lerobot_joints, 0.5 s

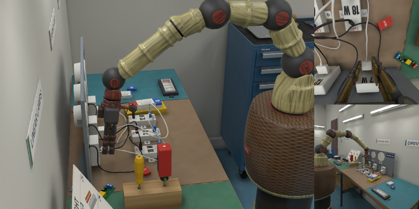R joints -1 32 43 52 0 46 2, 770 17 86, 13 1 -99, 3 100 1, 34. Torso joints 237. Base. Camera 832 1417 982, -16 -87 -46, -98 18 0
{"j1.pos": -1.1, "j2.pos": 31.7, "j3.pos": 43.1, "j4.pos": 51.9, "j5.pos": 0.3, "j6.pos": 45.9, "j7.pos": 2.5, "grip.pos": 25, "t1.pos": 236.9, "forward.pos": 0.0, "left.pos": 0.0, "turn_left.pos": 0.0}

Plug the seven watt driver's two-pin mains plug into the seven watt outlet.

{"j1.pos": -1.1, "j2.pos": 34.9, "j3.pos": 41.1, "j4.pos": 48.9, "j5.pos": 0.3, "j6.pos": 46.8, "j7.pos": 2.4, "grip.pos": 0, "t1.pos": 236.8, "forward.pos": 0.2, "left.pos": 0.0, "turn_left.pos": 0.0}
